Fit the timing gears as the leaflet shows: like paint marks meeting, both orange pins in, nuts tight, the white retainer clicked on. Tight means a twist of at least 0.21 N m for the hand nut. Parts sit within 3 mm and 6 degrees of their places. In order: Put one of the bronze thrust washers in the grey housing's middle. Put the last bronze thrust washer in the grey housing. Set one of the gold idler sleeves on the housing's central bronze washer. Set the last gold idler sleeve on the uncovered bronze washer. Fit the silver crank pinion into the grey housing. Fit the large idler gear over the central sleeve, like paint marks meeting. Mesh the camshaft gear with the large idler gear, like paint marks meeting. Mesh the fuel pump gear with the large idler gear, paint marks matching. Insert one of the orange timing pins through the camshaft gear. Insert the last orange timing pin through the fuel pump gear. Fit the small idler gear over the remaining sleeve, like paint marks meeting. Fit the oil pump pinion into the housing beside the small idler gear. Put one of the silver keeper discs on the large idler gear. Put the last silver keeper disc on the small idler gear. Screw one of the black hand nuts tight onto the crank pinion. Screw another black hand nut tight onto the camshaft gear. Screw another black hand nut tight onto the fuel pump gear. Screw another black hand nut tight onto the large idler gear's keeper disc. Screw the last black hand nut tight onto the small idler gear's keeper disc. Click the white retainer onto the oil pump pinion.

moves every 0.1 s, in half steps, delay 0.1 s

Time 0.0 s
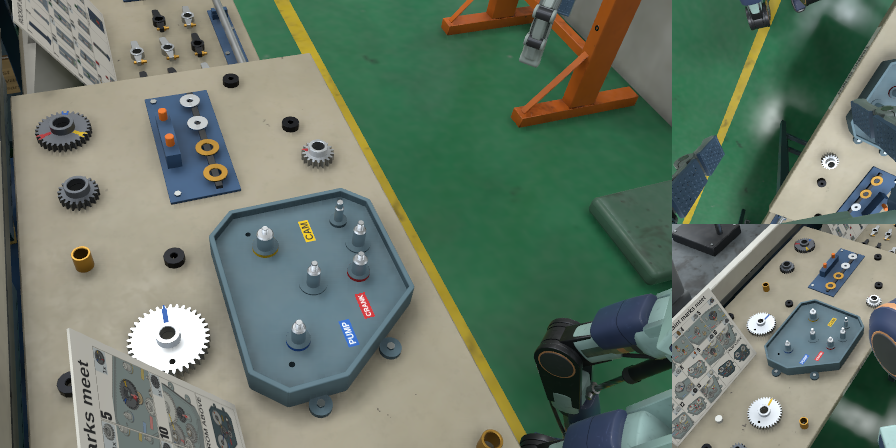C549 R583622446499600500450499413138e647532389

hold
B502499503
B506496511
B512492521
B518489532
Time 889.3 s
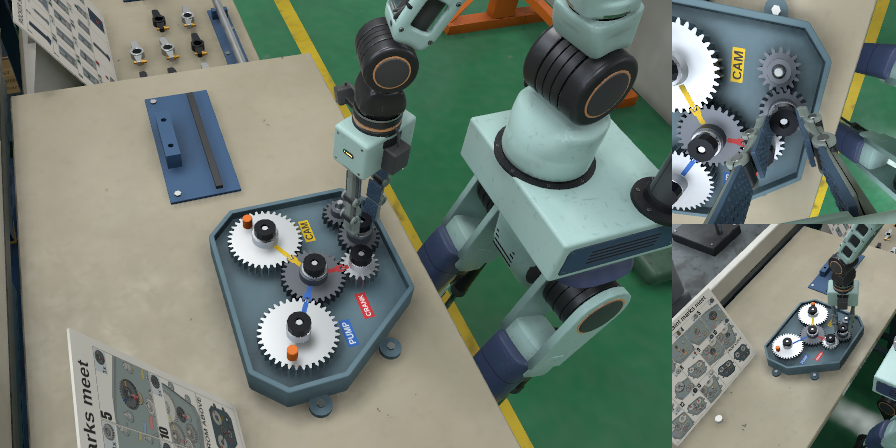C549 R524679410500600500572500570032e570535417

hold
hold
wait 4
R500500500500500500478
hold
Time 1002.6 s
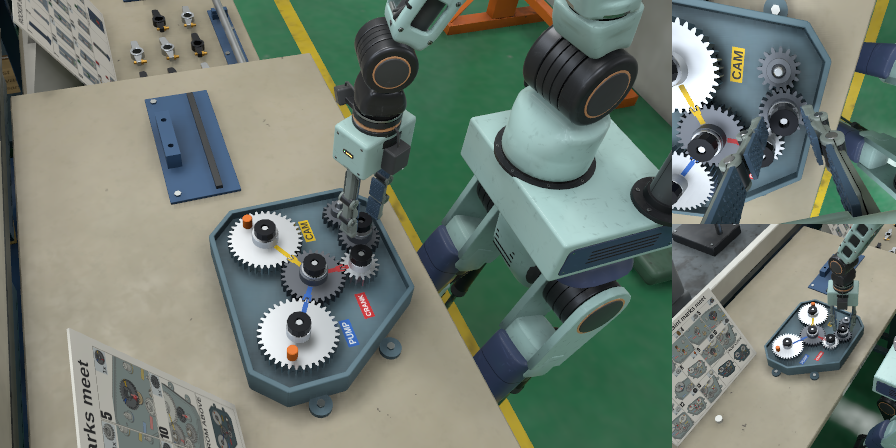C549 R524679410500600500572500570042e569535417

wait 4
R500498500500500500478
hold
hold
hold
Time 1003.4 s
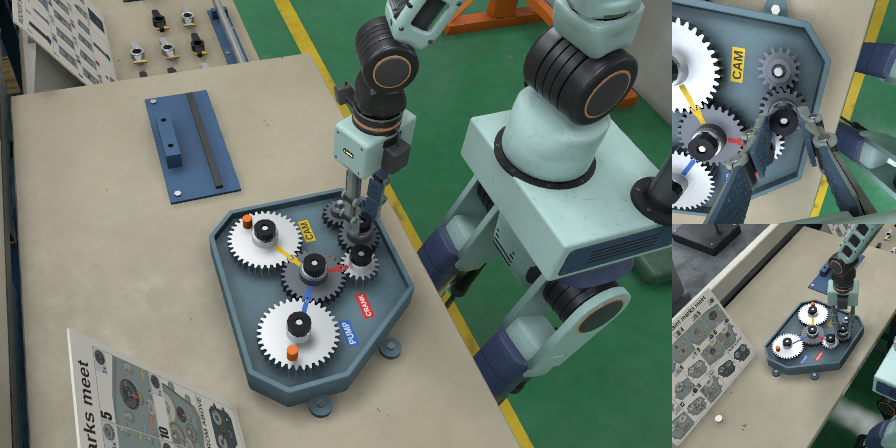C549 R524679410500600500572500570032e570535417

hold
hold
hold
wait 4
R500502500500500500515
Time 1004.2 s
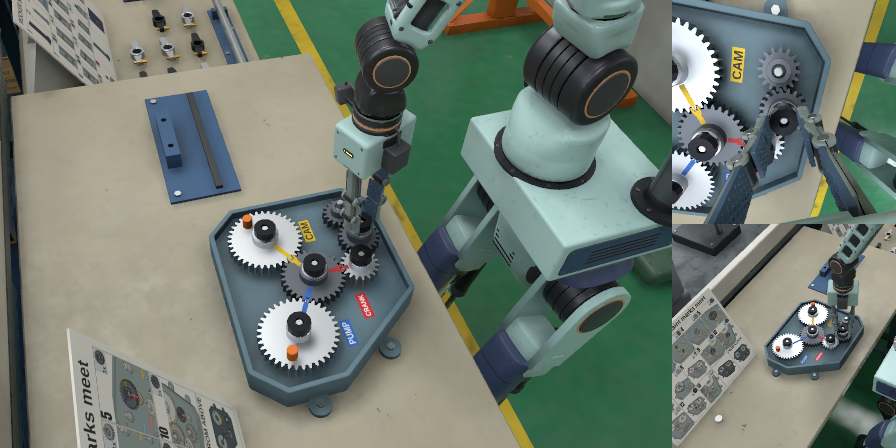C549 R524679410500600500572500569031e570535417

R500502500500500500509
hold
hold
hold
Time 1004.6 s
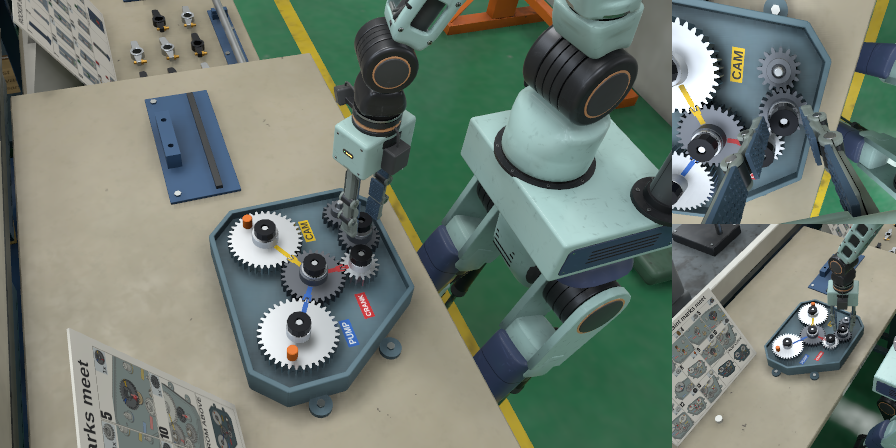C549 R524679410500600500572500569040e569535417

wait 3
R498498501500500500478
hold
R500500500
hold
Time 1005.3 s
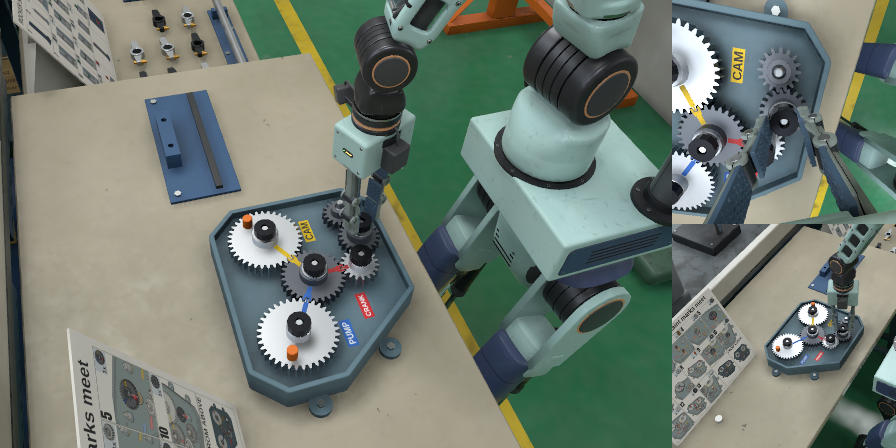C549 R524679410500600500572500569032e570535417

hold
hold
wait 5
R499500498500500500515
R499500498500500500509
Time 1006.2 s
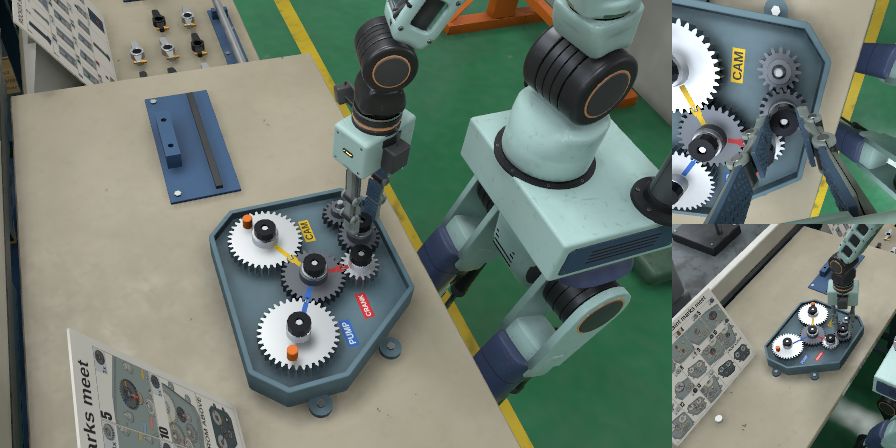C549 R524679410500600500572500570031e570535417

hold
R500500500
hold
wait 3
R500500500500500500478
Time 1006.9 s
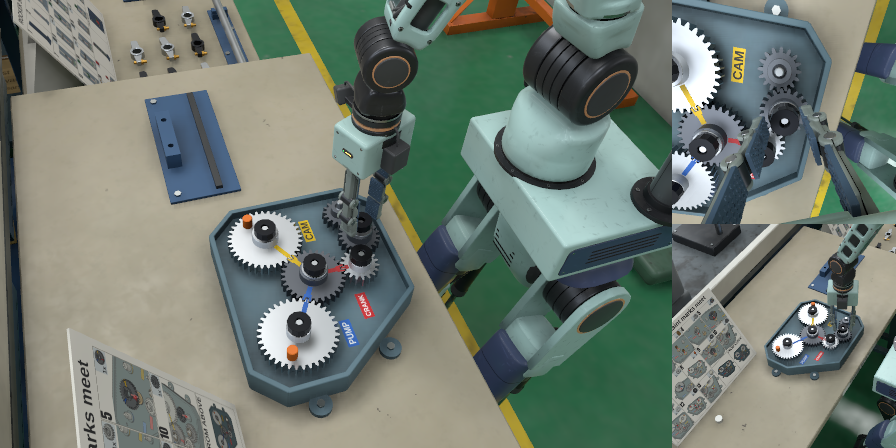C549 R524679410500600500572500570040e570535417

hold
hold
hold
hold
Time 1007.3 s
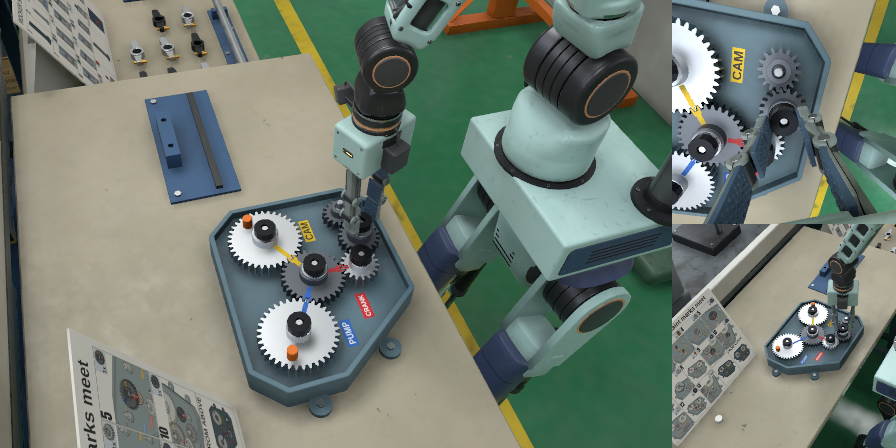C549 R524679410500600500572500569032e570535417

hold
hold
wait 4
R500500500498500501514
R500500500498500501509
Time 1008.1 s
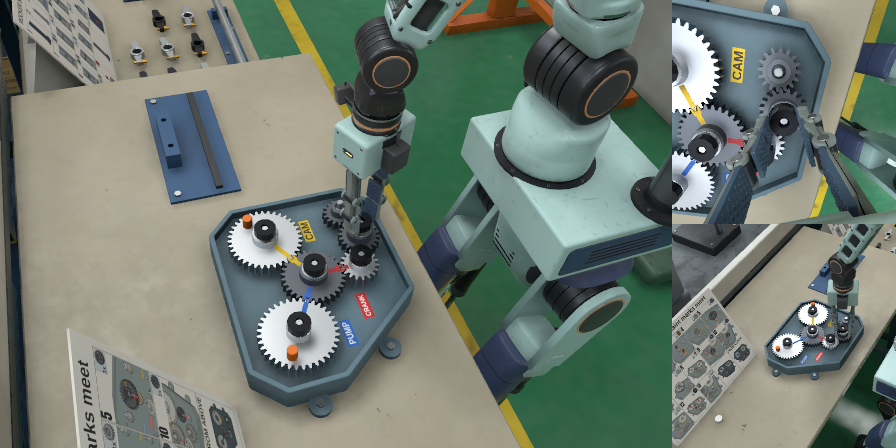C549 R524679410500600500572500569031e570535417

hold
hold
hold
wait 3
R500500500500500500478
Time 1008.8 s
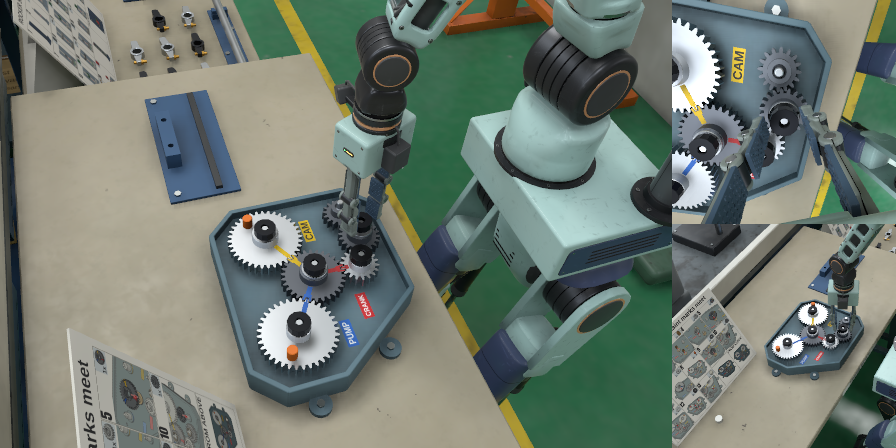C549 R524679410499600500572501569040e570534418

hold
hold
hold
hold
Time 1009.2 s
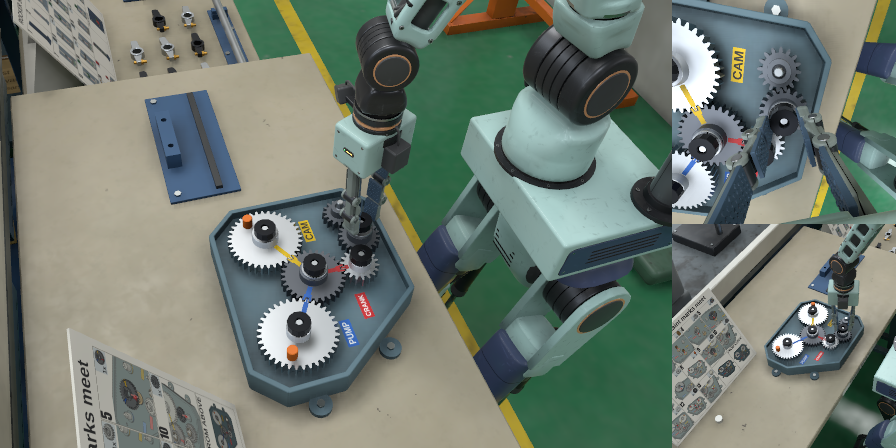C549 R524679410499600500572501570032e570534418

hold
hold
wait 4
R499500498500500500514
R499500498500500500509
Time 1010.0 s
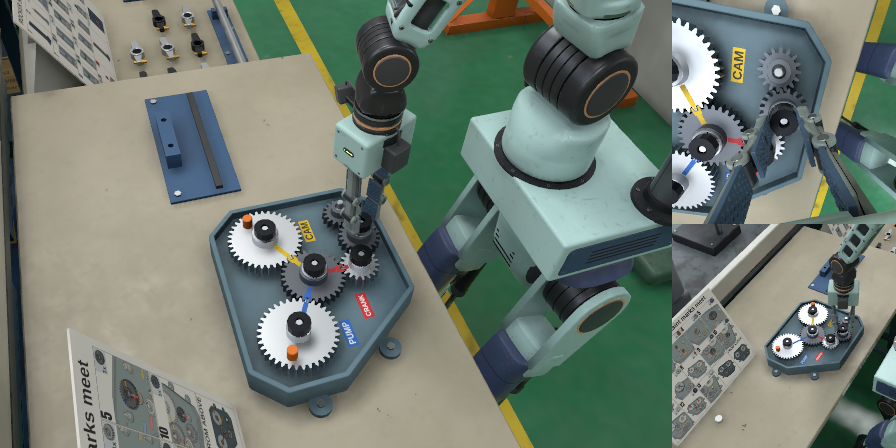C549 R524679410499600500572501569031e570534418

hold
hold
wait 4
R500500500500500500478
hold
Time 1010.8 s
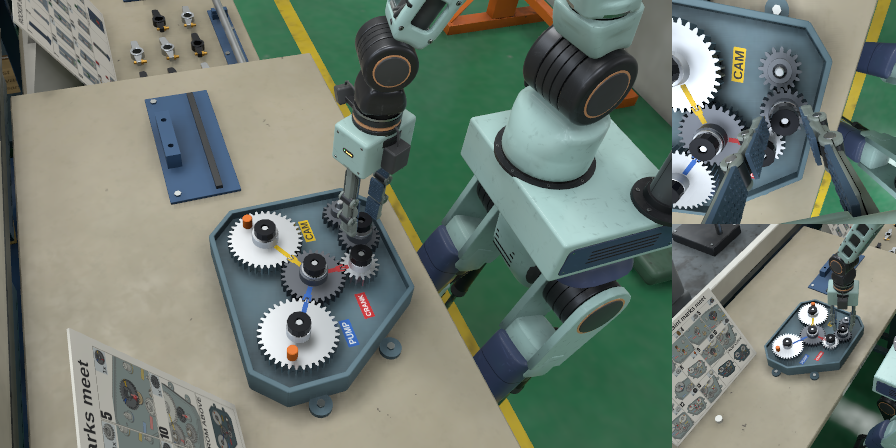C549 R524679410499600500572501569040e570534417

hold
hold
hold
hold
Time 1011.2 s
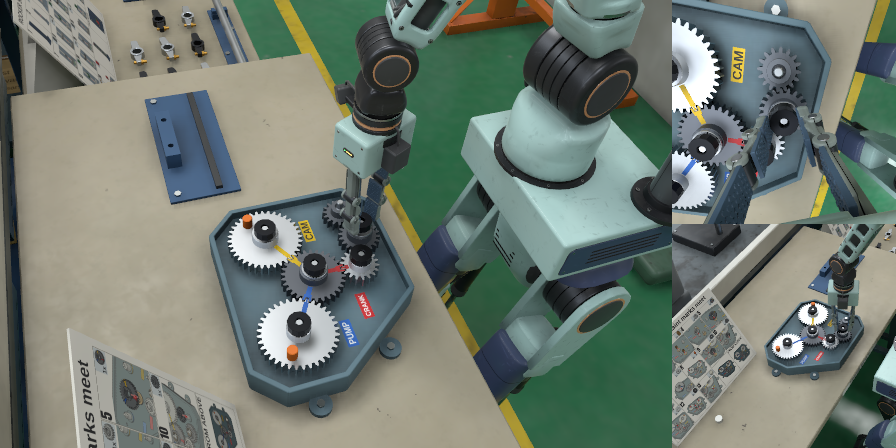C549 R524679410500600500572500569032e570535417

hold
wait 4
R499500498500500500515
R499500498500500500509
hold
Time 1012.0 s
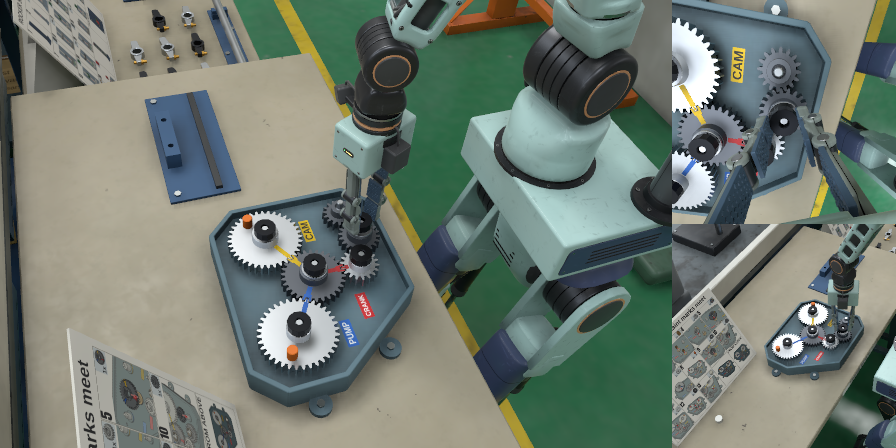C549 R524679410500600500572500569032e570535417

hold
R501500502
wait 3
R500500500500500500478
hold
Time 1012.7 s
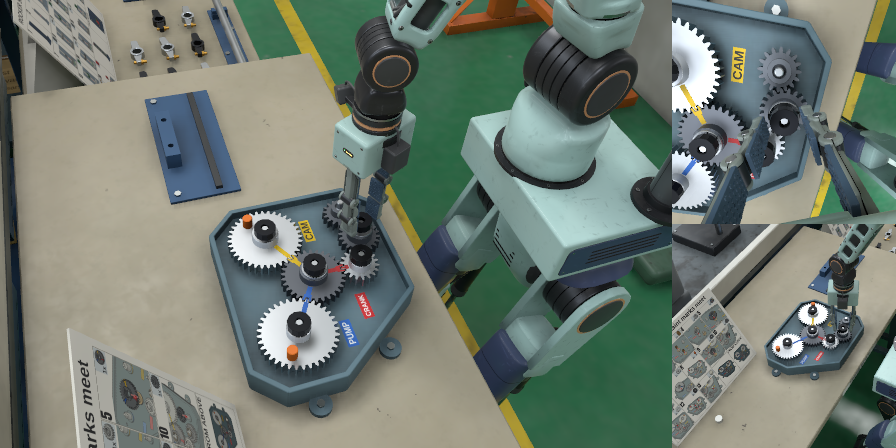C549 R524679410500600500572500569040e570535417

hold
hold
hold
hold
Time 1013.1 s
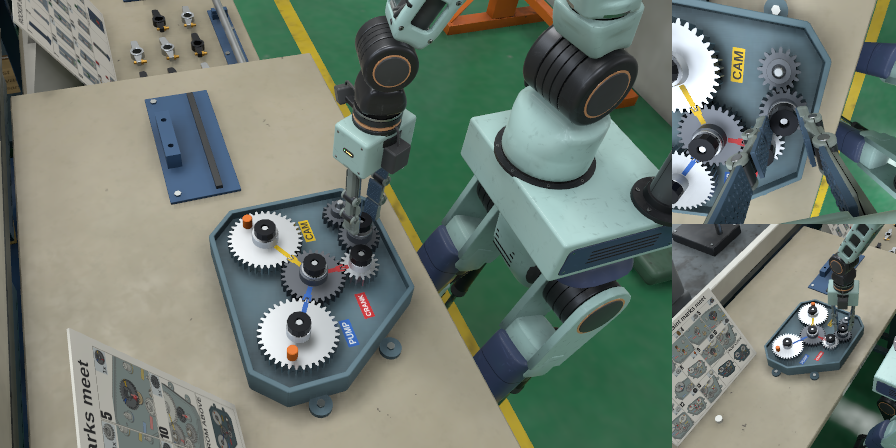C549 R524679410500600500572500569032e570535417

hold
hold
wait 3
R499500498500500500514
R499500498500500500509
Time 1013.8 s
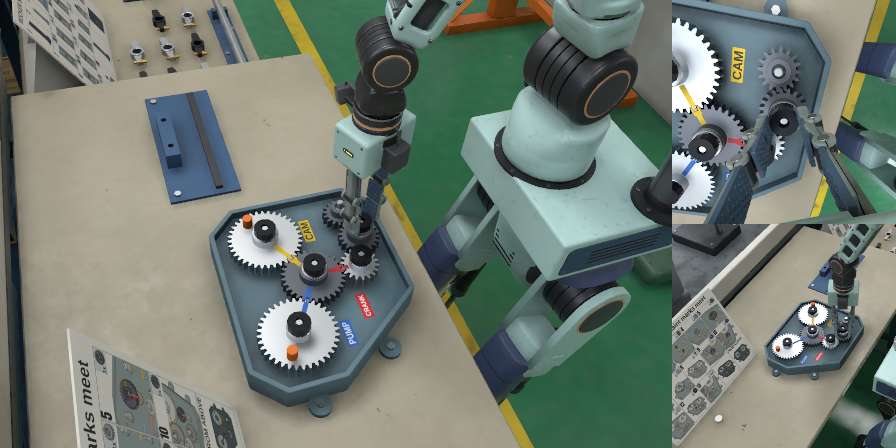C549 R524679410500600500572500569032e570535417

hold
hold
hold
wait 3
R501500502500500500478
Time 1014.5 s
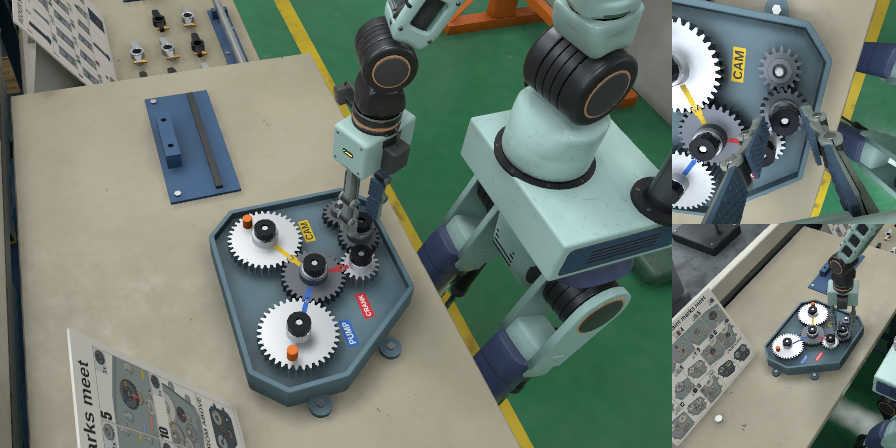C549 R524679410500600500572500569040e570535417

hold
R500500500
hold
hold
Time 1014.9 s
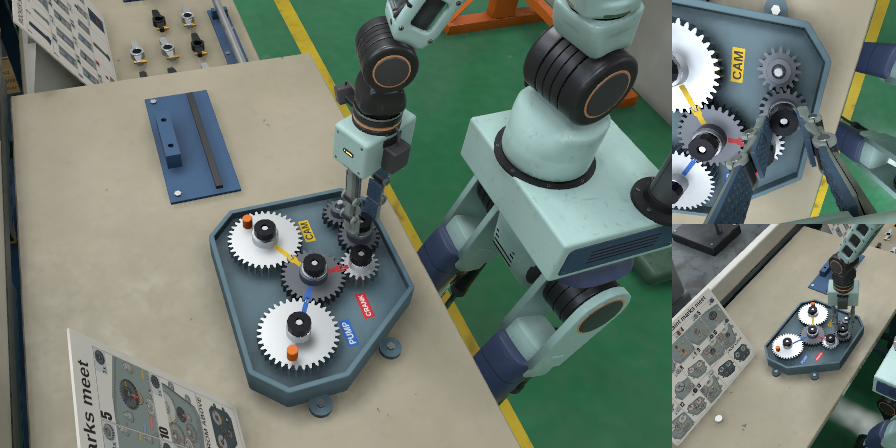C549 R524679410500600500572500569032e570535417

hold
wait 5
R500500500500500500515
R499500498500500500509
hold
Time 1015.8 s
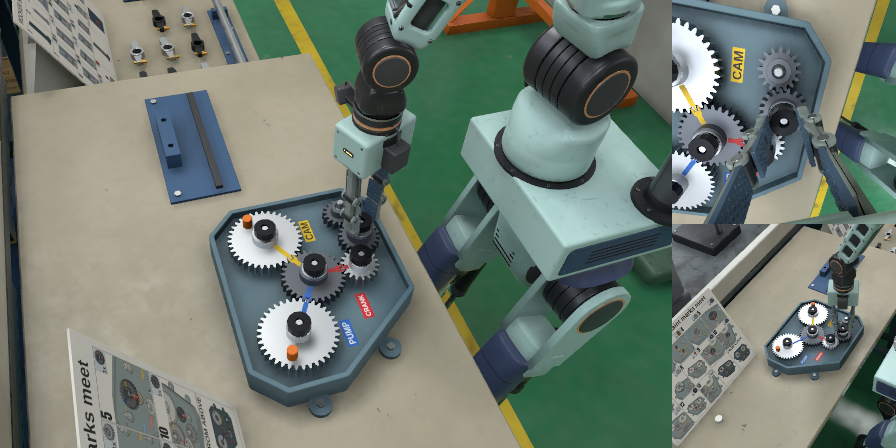C549 R524679410500600500572500569033e570535417

hold
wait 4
R501500502500500500478
hold
R500500500
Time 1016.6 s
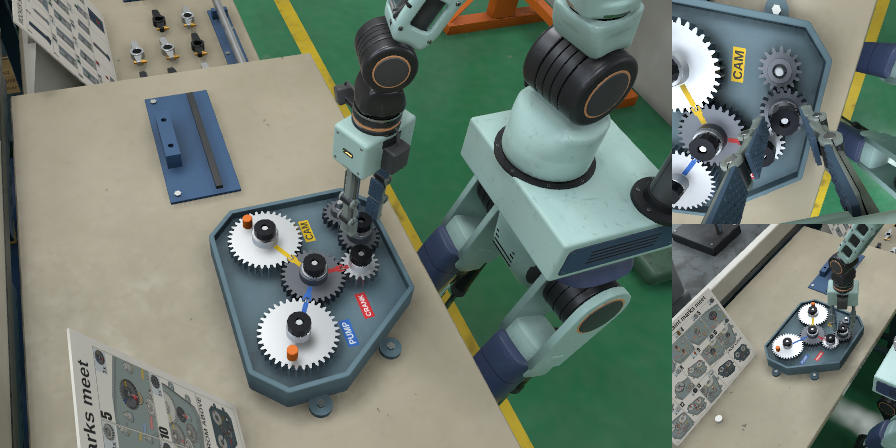C549 R524679410500600500572500569039e570535417

hold
hold
hold
hold
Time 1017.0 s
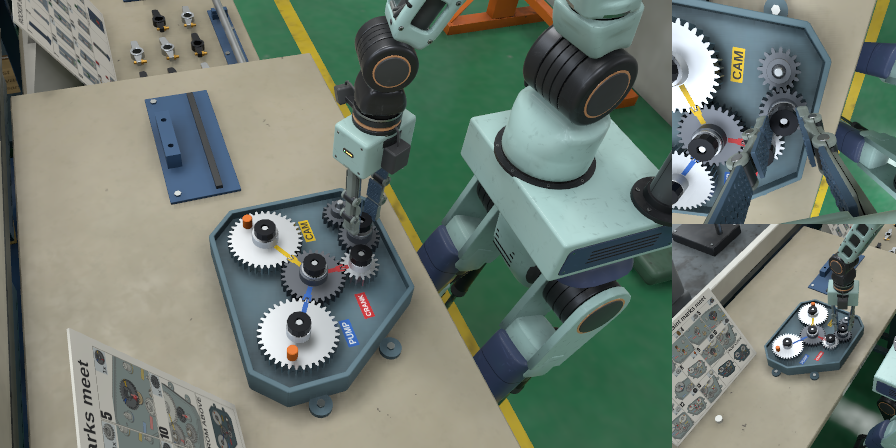C549 R524679410500600500572500569031e570535417

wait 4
R500500500500500500514
R500500500500500500509
hold
R500500500
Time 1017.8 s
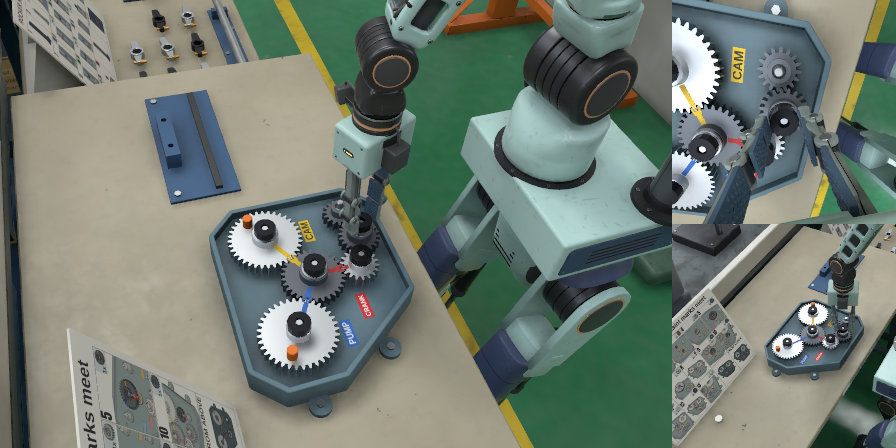C549 R524679410500600500572500569039e570535417

hold
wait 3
R500500500500500500478
hold
hold
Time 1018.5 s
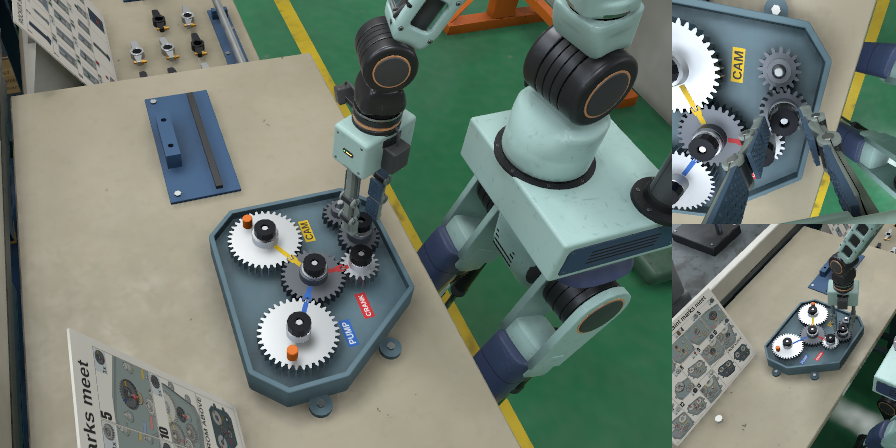C549 R524679410500600500572500569034e570535417

hold
hold
hold
hold
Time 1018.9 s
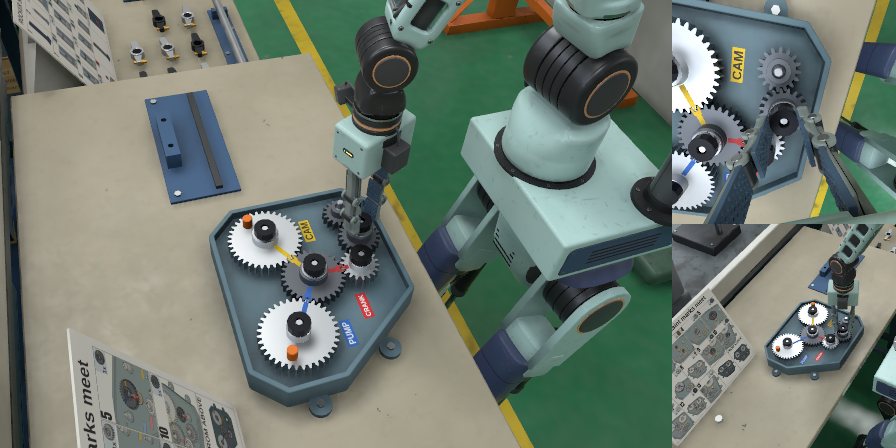C549 R524679410500600500572500569031e570535417

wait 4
R500500500500500500514
R500500500500500500509
hold
hold
hold
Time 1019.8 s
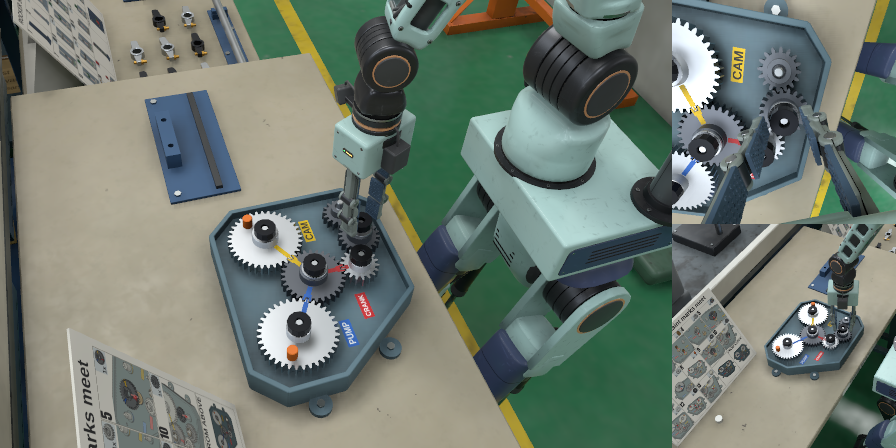C549 R524679410500600500572500569040e570535417

hold
hold
hold
R500500500500500500478
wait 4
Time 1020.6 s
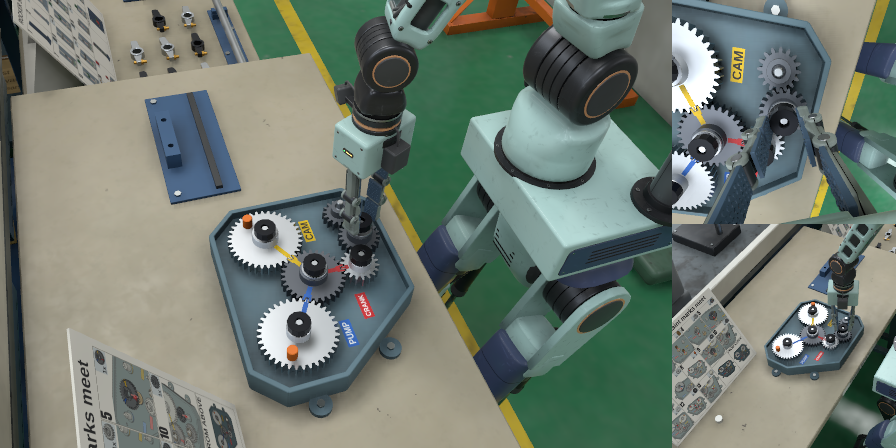C549 R524679410500600500572500569032e570535417

hold
hold
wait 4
R500500500500500500514
R500500500500500500509
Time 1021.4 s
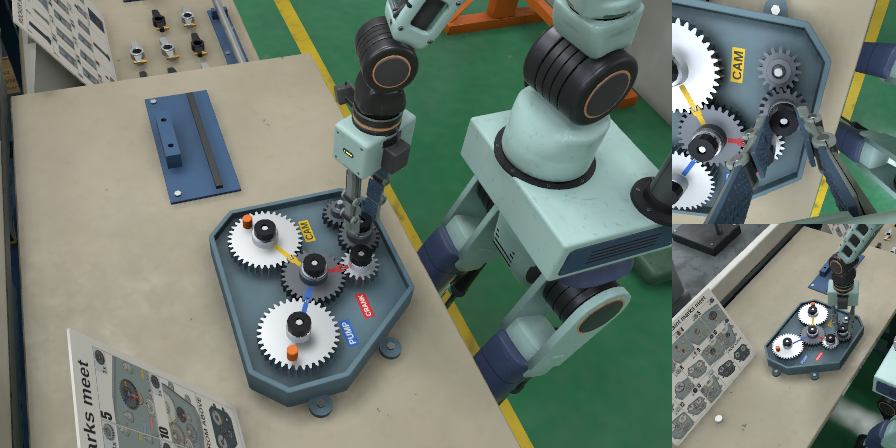C549 R524679410500600500572500569031e570535417

hold
hold
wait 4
R500500500500500500478
hold
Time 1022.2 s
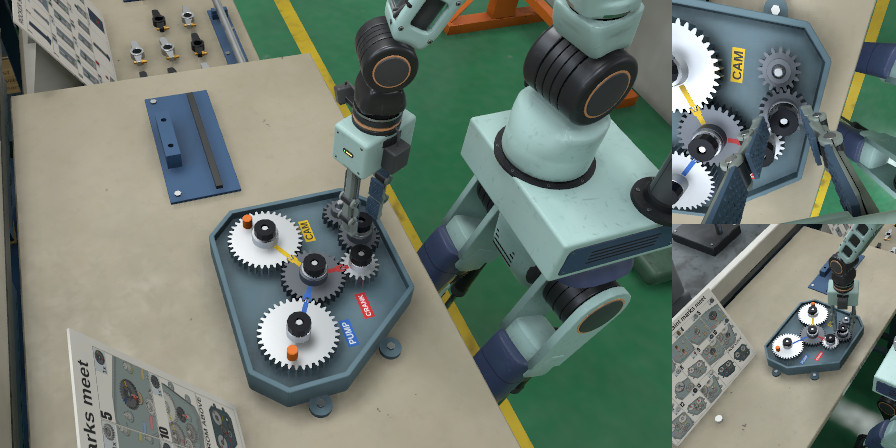C549 R524679410500600500572500569040e570535417

hold
hold
hold
hold
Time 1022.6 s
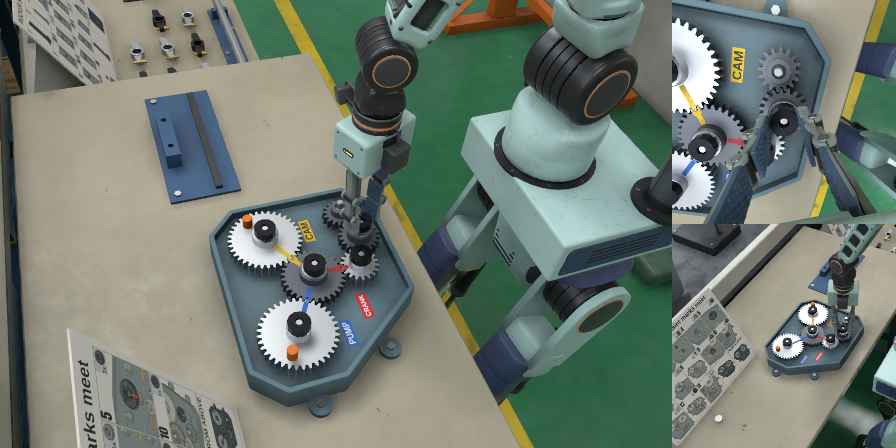C549 R524679410500600500572500569032e570535417

hold
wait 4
R500500500500500500514
R500500500500500500509
hold
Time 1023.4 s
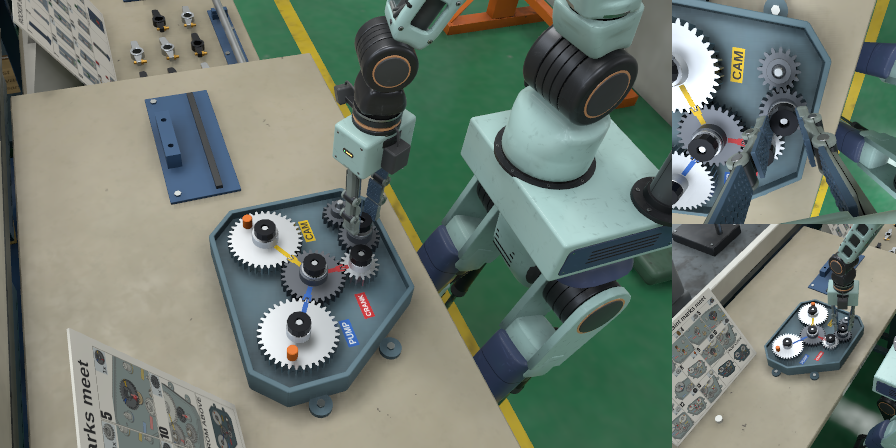C549 R524679410500600500572500569033e570535417

hold
hold
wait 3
R499500498500500500478
hold
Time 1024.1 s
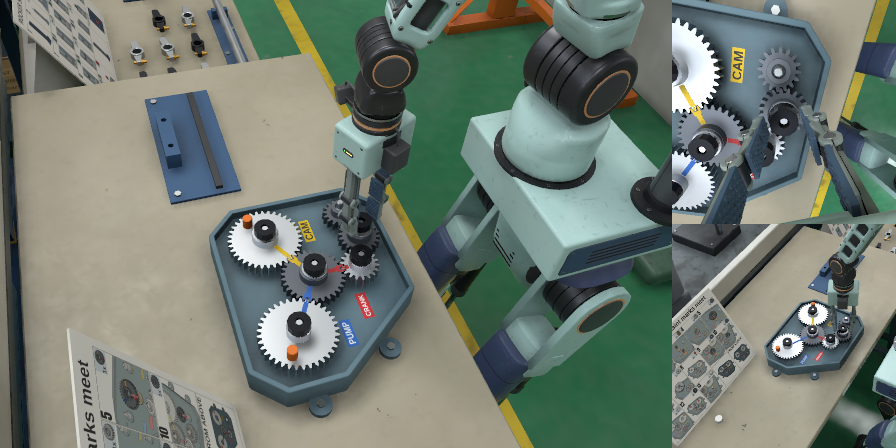C549 R524679410500600500572500569040e570535417

R500500500
hold
hold
hold
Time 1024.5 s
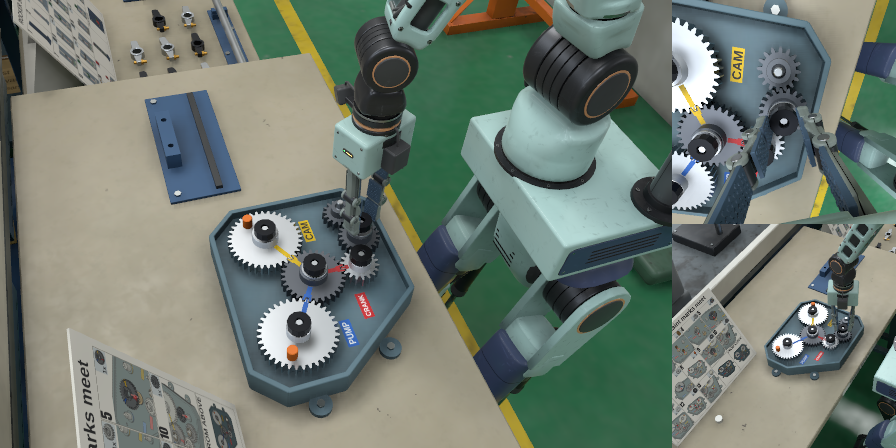C549 R524679410500600500572500569032e570535417

hold
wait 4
R500500500500500500515
R500500500500500500509
hold
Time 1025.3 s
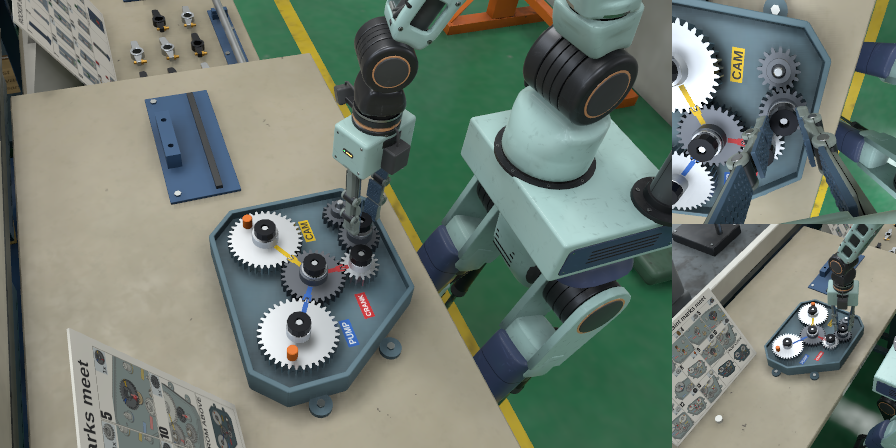C549 R524679410500600500572500569031e570535417

R500500500
hold
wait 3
R500500500500500500478
hold
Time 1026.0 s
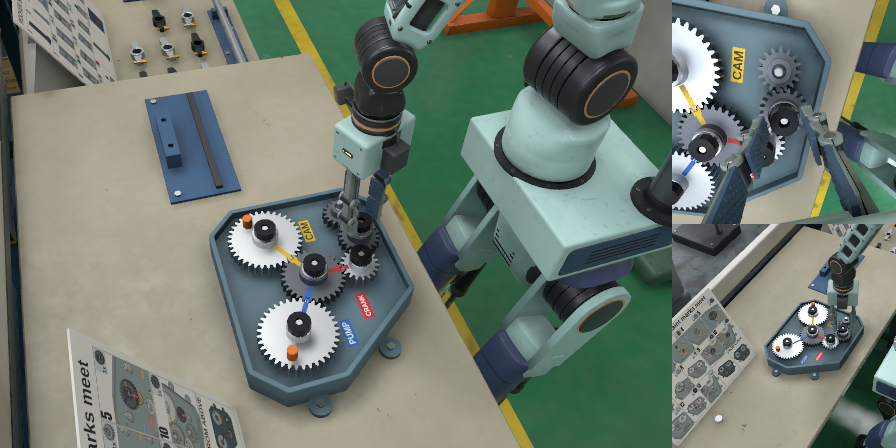C549 R524679410500600500572500569040e569535417

hold
hold
hold
hold
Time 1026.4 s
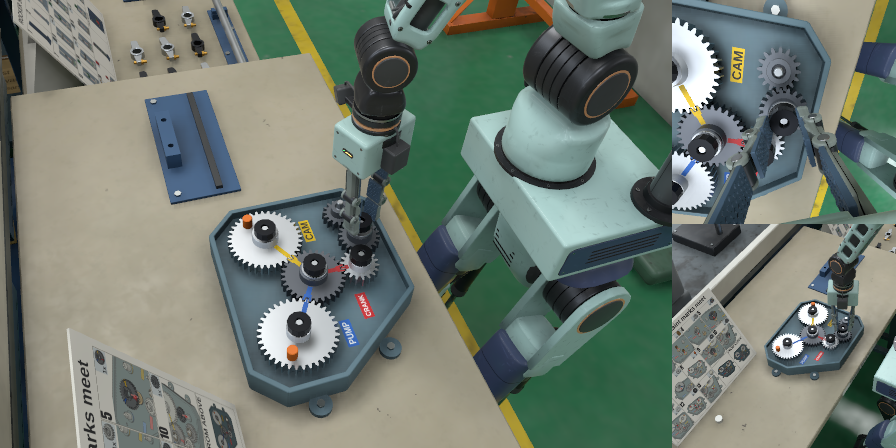C549 R524679410500600500572500569031e569535417

hold
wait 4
R500500500500500500514
R500500500500500500509
hold
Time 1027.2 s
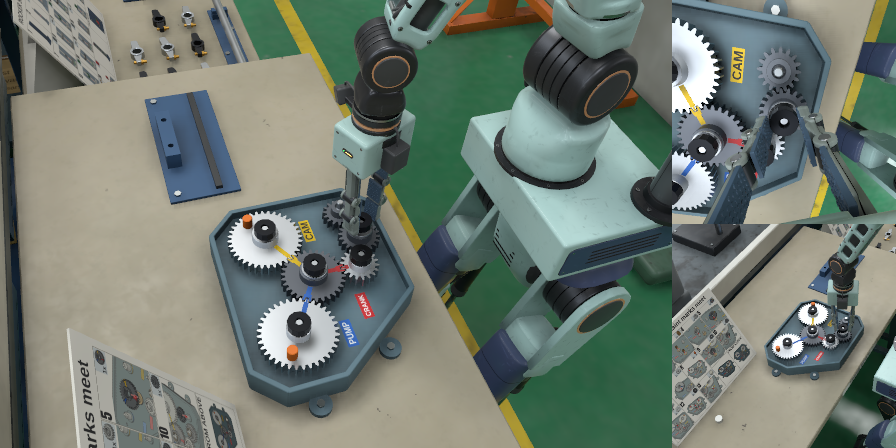C549 R524679410500600500572500569037e569535417

R500500500
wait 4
R500500500500500500478
hold
hold
hold
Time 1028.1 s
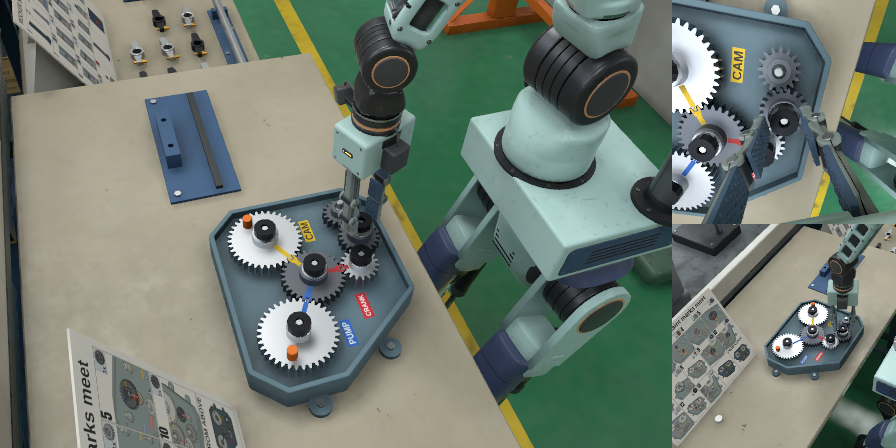C549 R524679410500600500572500569034e569535417

hold
hold
hold
hold
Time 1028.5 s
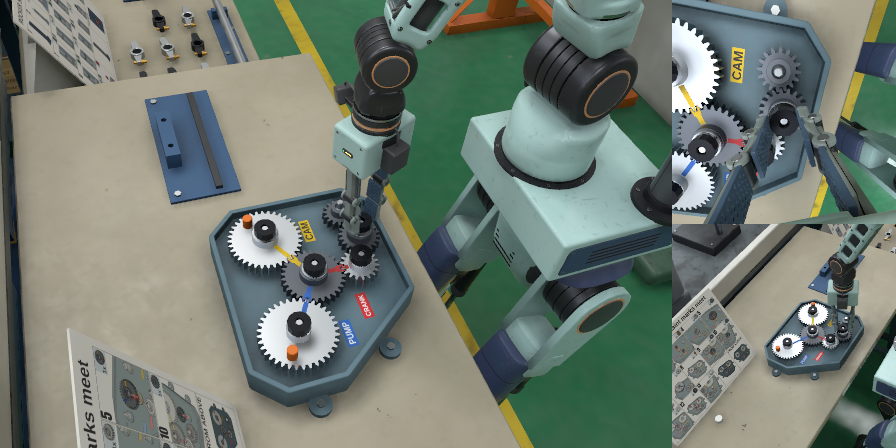C549 R524679410500600500572500569031e569535417

hold
hold
hold
R500500500498500501514
R500500500498500501509
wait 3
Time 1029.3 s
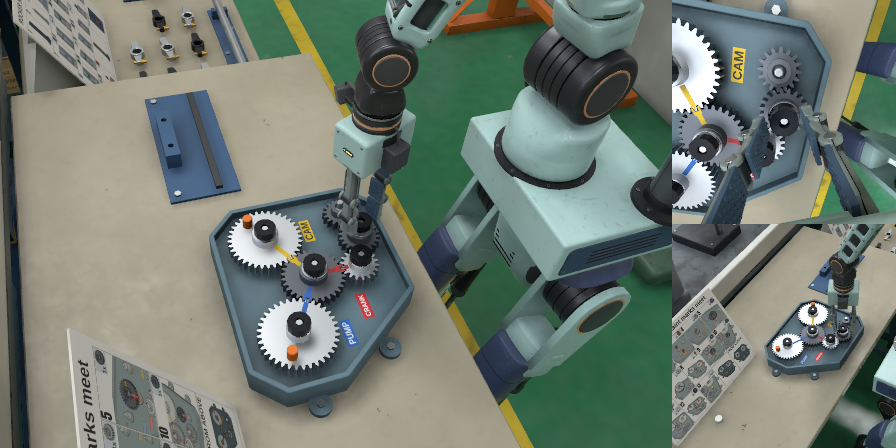C549 R524679410499600499572501569040e570535418

hold
hold
hold
R500500500500500500478
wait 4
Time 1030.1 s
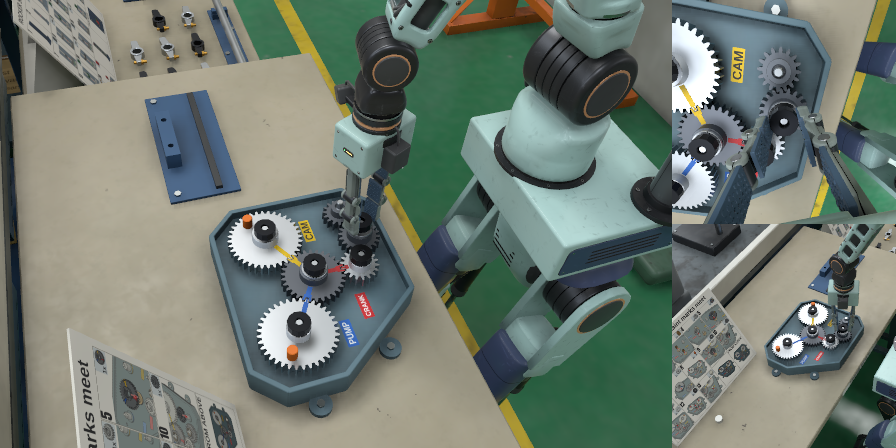C549 R524679410500600499572501569032e570535418

hold
hold
hold
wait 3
R499500498500500500514
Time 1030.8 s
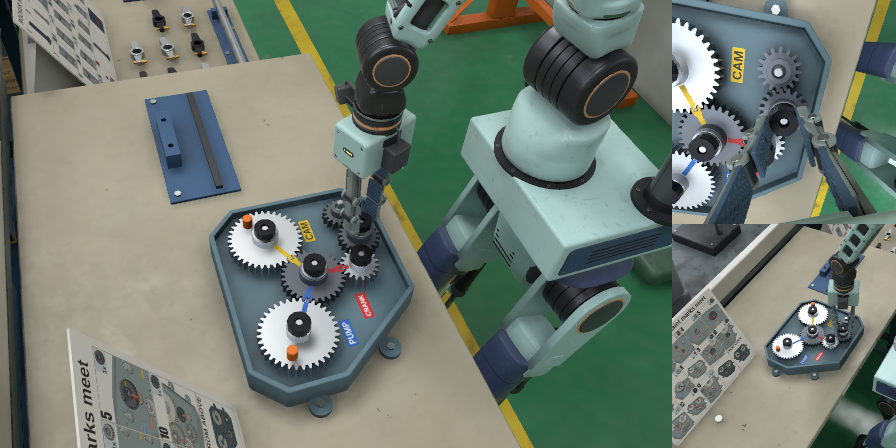C549 R524679410500600499572501569031e570535418

R499500498500500500509
R500500500
hold
hold
hold
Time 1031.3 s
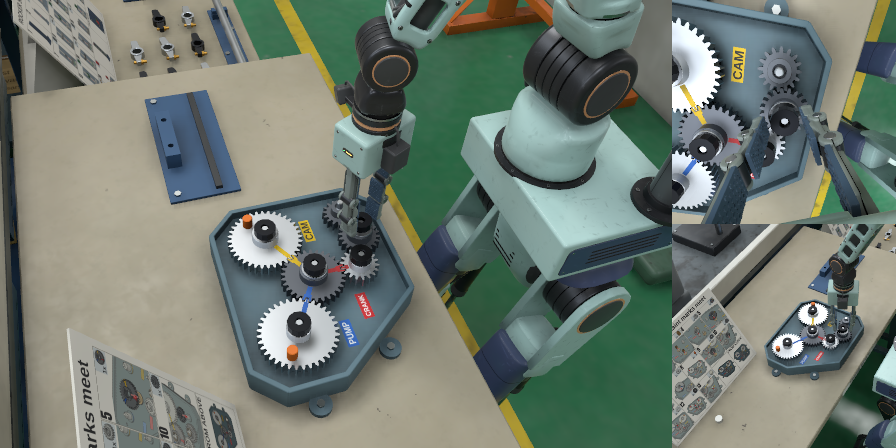C549 R524679410500600499572501569040e570535417

hold
hold
R500500500500500500478
hold
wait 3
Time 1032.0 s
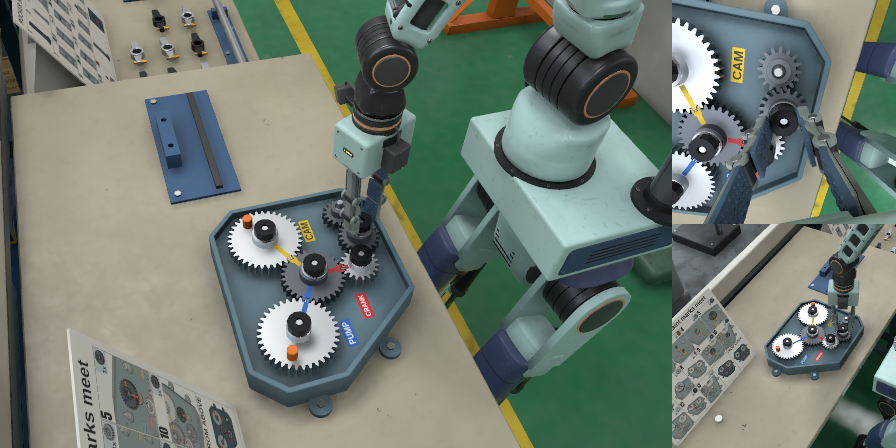C549 R524679410500600500572501569032e570535417

hold
hold
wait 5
R499500498501500502515
R499500498501500502509
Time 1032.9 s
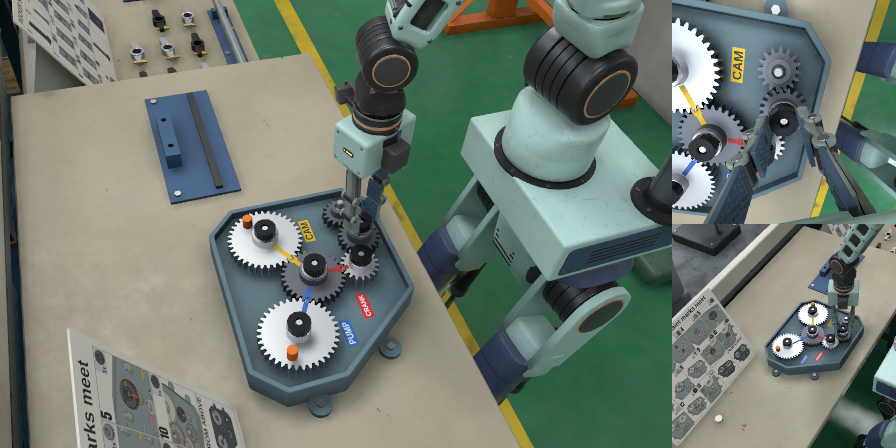C549 R524679410500600500572501569031e570535417

R500500500
hold
hold
hold
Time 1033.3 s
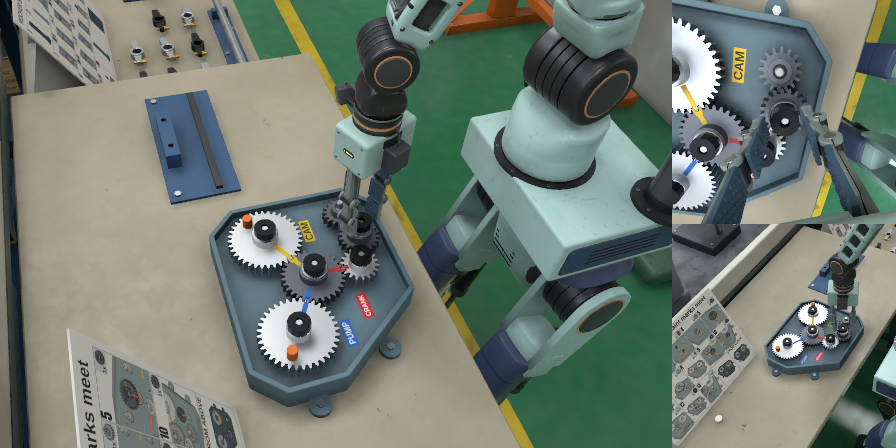C549 R524679410499600500572501569040e570534417

hold
hold
R500500500500500500478
hold
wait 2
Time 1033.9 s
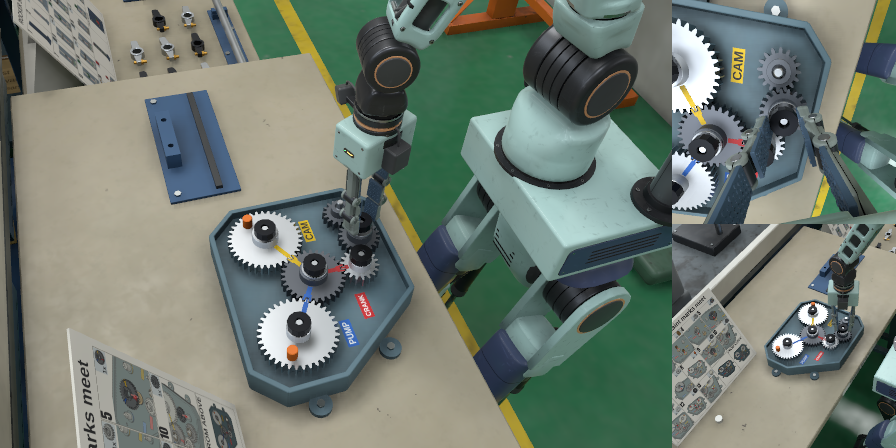C549 R524679410499600500572501569032e570534417

hold
hold
hold
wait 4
R499500498500498500514
